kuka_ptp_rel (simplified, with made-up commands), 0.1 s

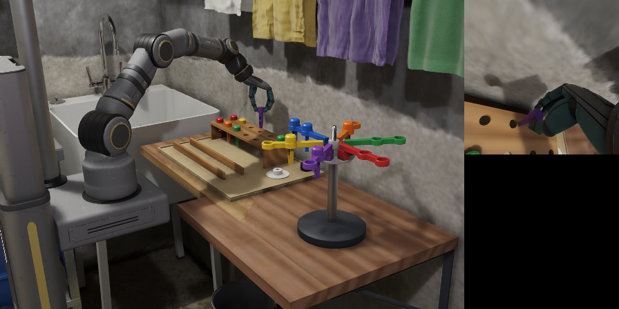R joints -26 42 -3 64 -33 56 68, 623 164 157, 0 0 -100, 86 -50 0, 17, tips 12 23 105, 18 53 106, 3 52 105. Torso joints 502. Base. Camera -311 -1288 632, 46 82 -34, 86 -50 -3

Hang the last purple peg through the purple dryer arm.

PTP_REL {A1 1.59, A2 -3.02, A3 -0.51, A4 3.04, A5 0.26, A6 -1.09, A7 -1.21}
GRIP(2.4)
